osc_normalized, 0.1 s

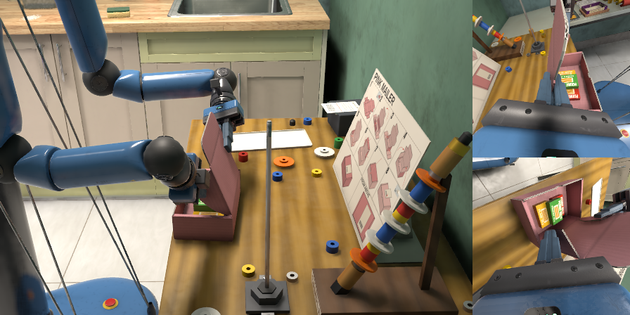R 427 -104 131, 14 66 -73, 0 74 67, 0. L 464 77 150, 9 -91 -41, -93 6 -35, 8. Base. Camera 600 -1089 753, -8 88 -48, 100 8 -2

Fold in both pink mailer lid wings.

[-0.021, 0.000, -0.038, 0.000, 0.000, 0.000, 1.00, -0.038, 0.000, -0.024, 0.002, -0.133, 0.001, 1.00, 0.000, 0.000, 0.000]
